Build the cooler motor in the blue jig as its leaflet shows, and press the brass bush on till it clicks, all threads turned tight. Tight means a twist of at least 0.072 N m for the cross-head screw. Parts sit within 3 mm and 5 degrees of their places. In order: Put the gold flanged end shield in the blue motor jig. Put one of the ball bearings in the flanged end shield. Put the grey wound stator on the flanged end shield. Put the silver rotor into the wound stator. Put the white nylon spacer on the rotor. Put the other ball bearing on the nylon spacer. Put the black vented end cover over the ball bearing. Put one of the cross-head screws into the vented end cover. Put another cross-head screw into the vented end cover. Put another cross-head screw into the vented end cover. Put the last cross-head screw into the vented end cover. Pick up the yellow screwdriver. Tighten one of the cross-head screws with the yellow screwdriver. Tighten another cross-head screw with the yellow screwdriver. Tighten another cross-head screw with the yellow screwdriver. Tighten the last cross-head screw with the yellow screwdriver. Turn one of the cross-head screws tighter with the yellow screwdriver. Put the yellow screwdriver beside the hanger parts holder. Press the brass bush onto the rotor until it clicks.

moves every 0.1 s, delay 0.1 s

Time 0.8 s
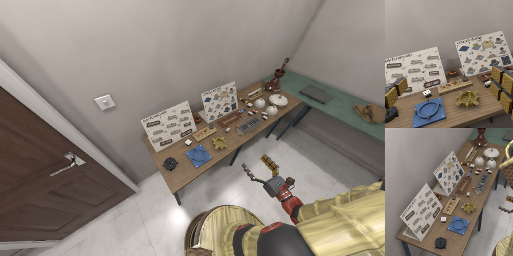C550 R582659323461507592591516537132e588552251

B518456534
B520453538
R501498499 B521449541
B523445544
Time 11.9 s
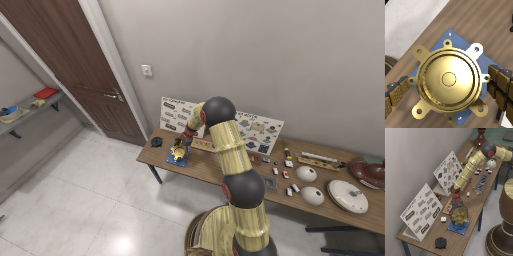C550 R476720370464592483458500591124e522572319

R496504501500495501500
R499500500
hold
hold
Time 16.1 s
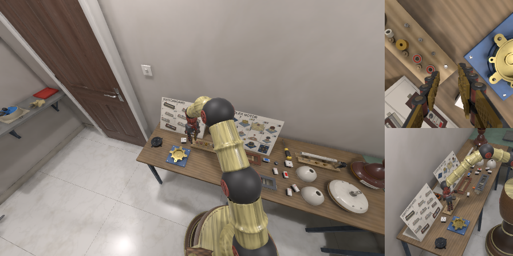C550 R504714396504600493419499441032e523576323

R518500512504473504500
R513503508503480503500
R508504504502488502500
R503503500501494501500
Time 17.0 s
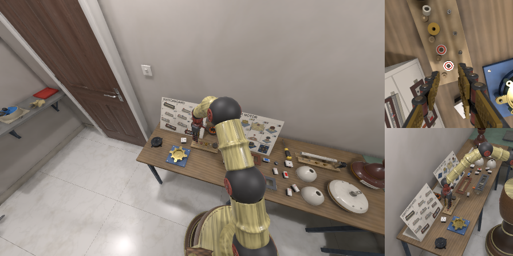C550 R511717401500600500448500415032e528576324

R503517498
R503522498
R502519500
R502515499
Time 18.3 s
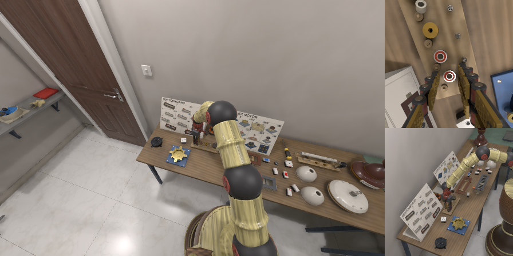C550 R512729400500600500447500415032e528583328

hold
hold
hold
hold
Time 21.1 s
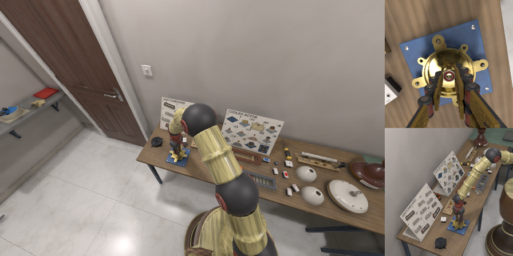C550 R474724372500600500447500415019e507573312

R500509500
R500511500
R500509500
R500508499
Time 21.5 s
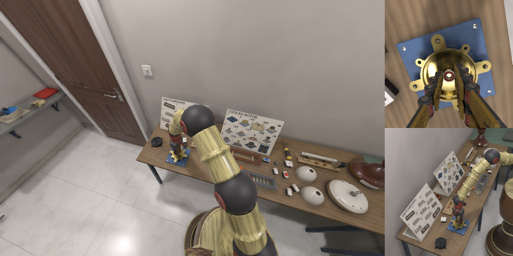C550 R474727372500600500447500415019e506576313

R501507498
R501504499
hold
hold
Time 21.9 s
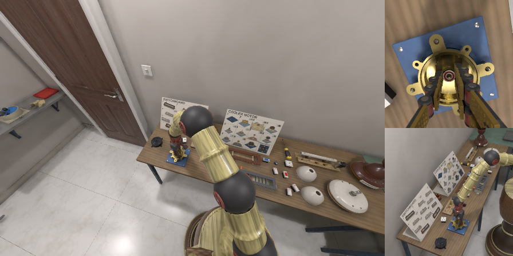C550 R474730372500600500447500415019e505578315

R501501499500500500510
hold
hold
hold
hold
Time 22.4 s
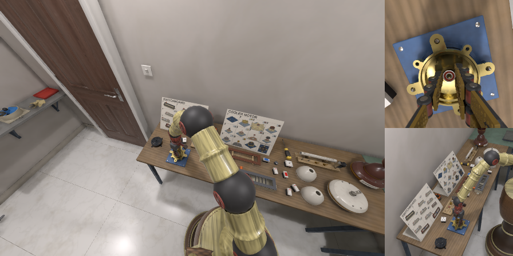C550 R473730373500600500447500415023e505578315

R501501498
hold
hold
R501487498
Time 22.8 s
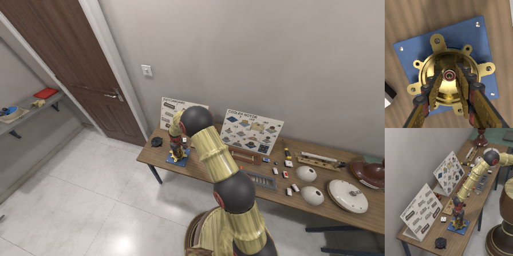C550 R473730373500600500447500415028e505578315

R502472498500500500540
R505462500501501500540
R512462500501502501540
R525467503500503501540
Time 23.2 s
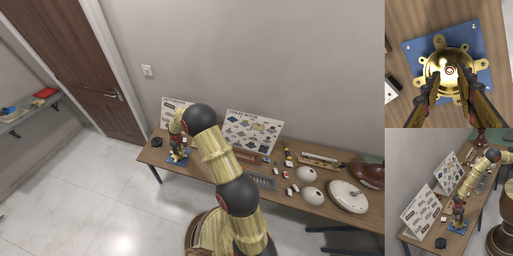C550 R475721372500600501447501415030e508571310

R538472507500503501540
R546479509500503501540
R549485511501504501540
R549489514501505501540
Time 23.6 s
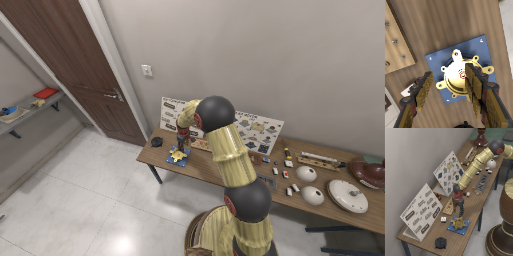C550 R489709375498600502443500418060e519562307

R549491517501504500533
R549494519501504500500
R548497521501504501500
R546499525501504501500
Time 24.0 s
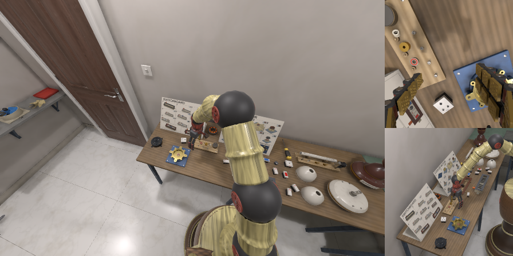C550 R510706383496600503438500422096e530560309

R543500529501504500500
R540501533501503500500
R538503536501502500500
R534504539
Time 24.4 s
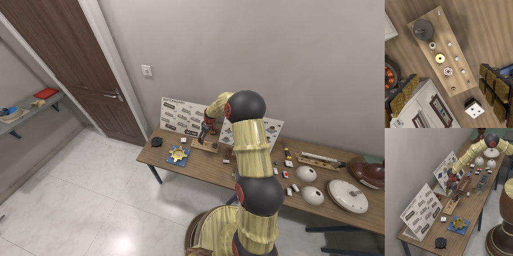C550 R529707395495600504434499425102e540564316

R530505542
R527507544
R524509544
R520512544
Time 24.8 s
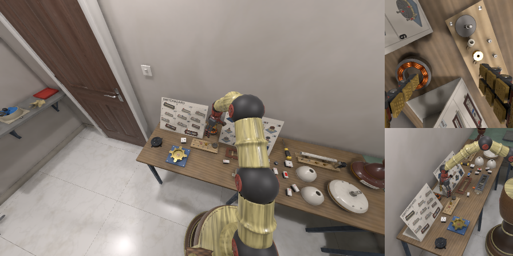C550 R543710413495600504433499426102e547576326

R516515541
R511516529
R506514517
R502508507
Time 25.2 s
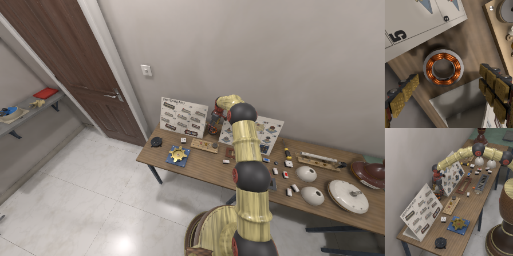C550 R550717430495600503433499426102e551593335

hold
R500499499
hold
hold
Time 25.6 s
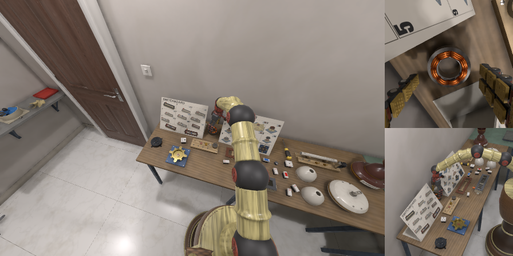C550 R551719432495600504433500426102e551596337

hold
R500506499501501500500
R500514498
R500518498
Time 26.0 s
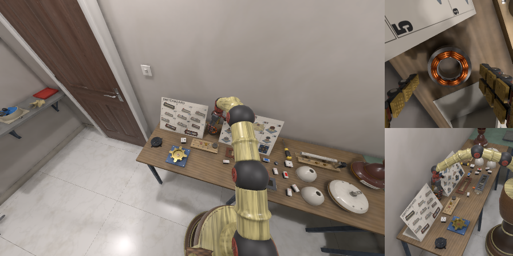C550 R550720433495600505433500426102e551597337

R500516499
R501514499
R501512499
R501506499
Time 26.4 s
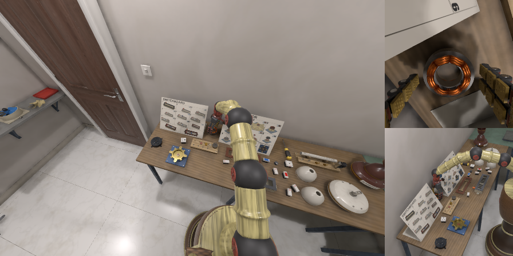C550 R550729432495600505433500426102e551602339

hold
hold
R501498499500500501460
R501498499500500501460
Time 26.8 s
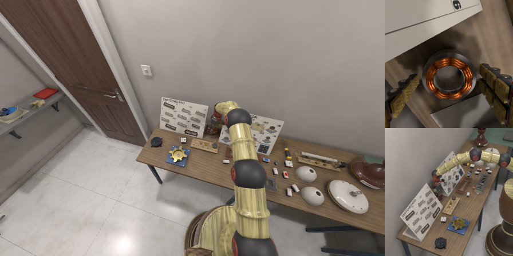C550 R550731432495600505433501426102e551603340

R501498499500500500460
hold
R500498498500500500460
R501498498500500500460
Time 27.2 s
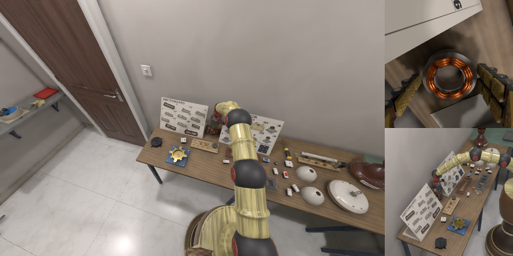C550 R550731432495600505432500426095e551603340

R501498499500500500490
R501498499500500500490
R501498499500500500490
hold
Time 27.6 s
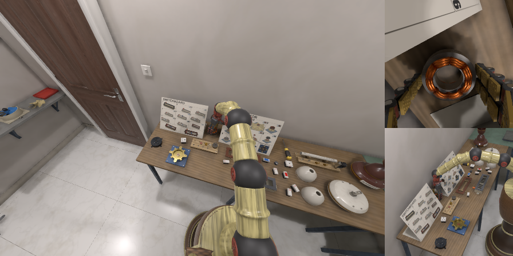C550 R550731432495600505432500426089e551603340

hold
hold
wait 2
R499484493
R497471487
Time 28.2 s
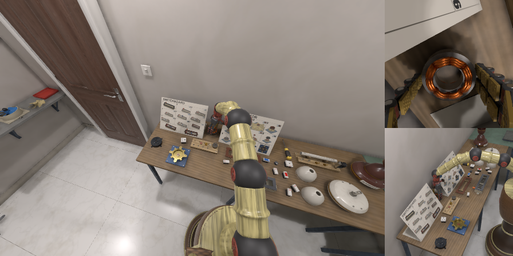C550 R550731433495600505432500426089e551603340

R492462479
R488462470
R484470464
R481477464
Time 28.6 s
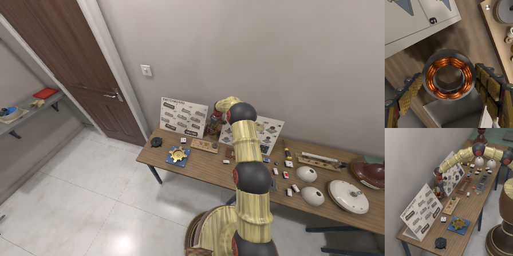C551 R547719423495600505432501426088e549588332

R477484462
R473484462
R468485461
R464486461499499500500
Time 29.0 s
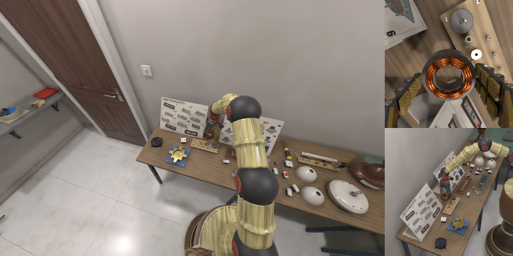C550 R536713407495600505432501426088e544574323

R462488463499497500500
R460490465499496501500
R458492468500496501500
R456493471500497501500
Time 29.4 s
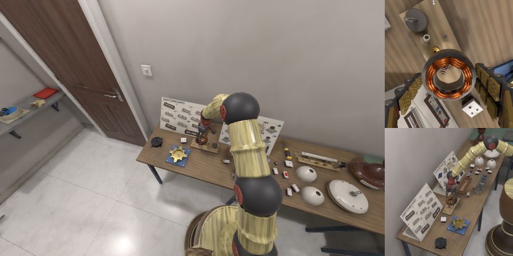C550 R519709392495600505435501424088e535565314

R454494473499497500500
R452495475499496500500
R451498477500496501500
R452500479500496501500
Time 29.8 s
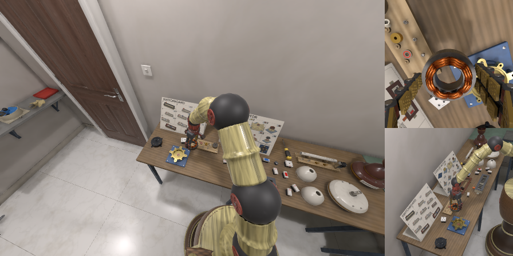C550 R499708381495600504439501421088e525562308

R453505482500497501500
R457510485500498501500
R470514490
R485515495
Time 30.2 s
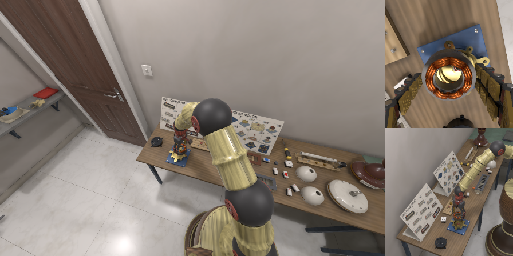C550 R478712373495600504443501418088e514565306

R495509498
R500502498
Re496502508
hold
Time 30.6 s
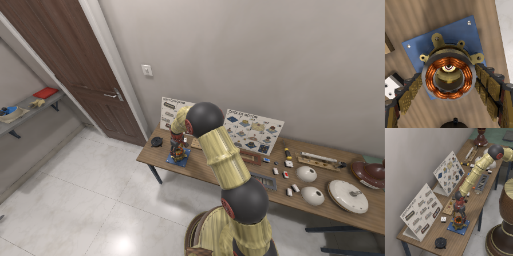C550 R474718371494600504443500418088e511568307

hold
hold
R501502499
R501507499
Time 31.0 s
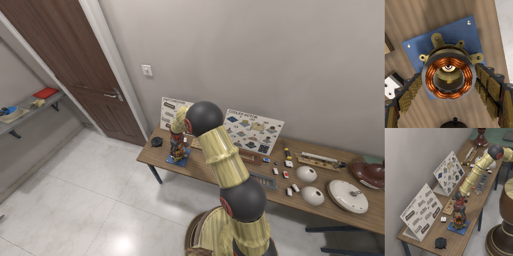C550 R474718372494600504443500418088e510568308

R501508499
R500505500
R501504499
R501503499
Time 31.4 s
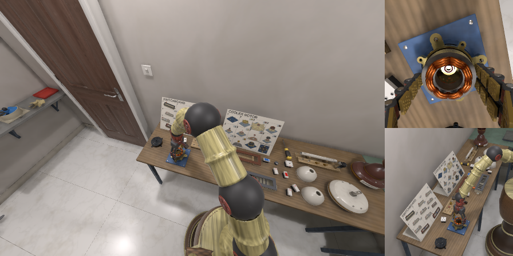C550 R474723372494600504443500418088e509571310

R501500499
hold
hold
R501500499500500500510
R501500499500500500509
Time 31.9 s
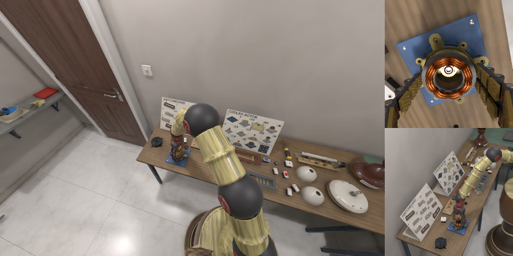C550 R474724372494600504443500418088e509572311

hold
hold
hold
hold
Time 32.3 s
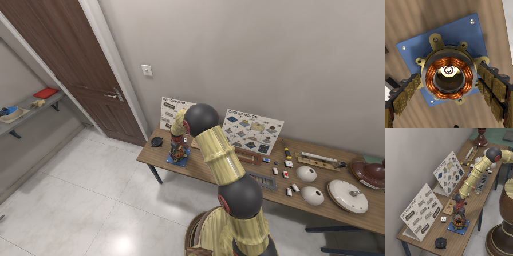C550 R474725372494600504443500418099e508572311

hold
hold
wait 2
R501484499
R502471499500500500460
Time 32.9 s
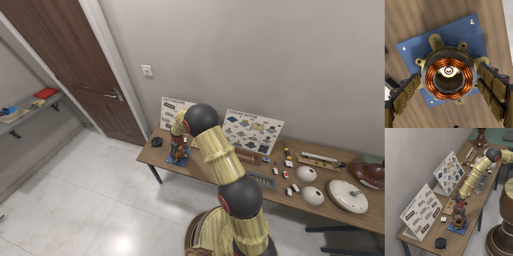C550 R474725372494600504443500418098e508572311

R510466502500498500460
R522472504499497500460
R535478508499496499500
R545484511499495499460
